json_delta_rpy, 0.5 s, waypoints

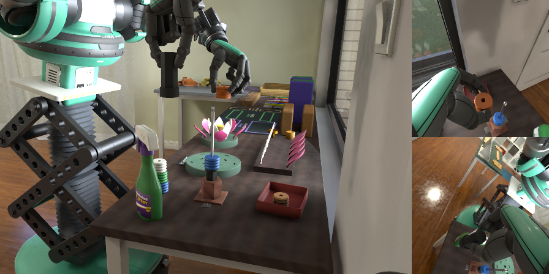R 522 -323 339, -1 -1 -100, -100 5 1, 10, tips 16 30 124, 16 64 126, 6 45 63, -10 43 56, -22 42 51. L 526 -67 261, 0 -55 -83, -100 -1 1, 29, tips 15 -23 124, 25 -66 126, 6 -67 125, -10 -43 56, -22 -42 51. Base. Camera 800 -821 370, -38 88 -28, 92 40 2

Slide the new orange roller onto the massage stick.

{"right": {"position": {"x": -0.2, "y": 0.2, "z": 0.2}, "grip": 0.00, "thumb": {"thumb_x": 0.6, "thumb_y": 10.9, "thumb_z": -3.0}, "index": {"index_x": 0.9, "index_y": -10.3, "index_z": -3.1}, "middle": {"middle_x": -0.3, "middle_y": -0.6, "middle_z": 0.1}, "ring": {"ring_x": -0.1, "ring_y": 0.2, "ring_z": -0.1}, "little": {"little_x": 0.8, "little_y": -0.8, "little_z": 0.5}}, "left": {"position": {"x": -4.3, "y": -52.2, "z": -6.7}, "rotation": {"roll": 1.2, "pitch": -0.1, "yaw": -0.1}, "grip": 0.15, "thumb": {"thumb_x": 2.6, "thumb_y": -18.9, "thumb_z": -5.0}, "index": {"index_x": -2.7, "index_y": 11.1, "index_z": -3.1}, "middle": {"middle_x": -0.2, "middle_y": 7.7, "middle_z": -2.8}, "ring": {"ring_x": -0.1, "ring_y": 0.5, "ring_z": 0.1}, "little": {"little_x": 0.6, "little_y": 0.8, "little_z": 0.7}}, "base": {"forward": 0.0, "left": 0.1, "turn_left": 0.0}}
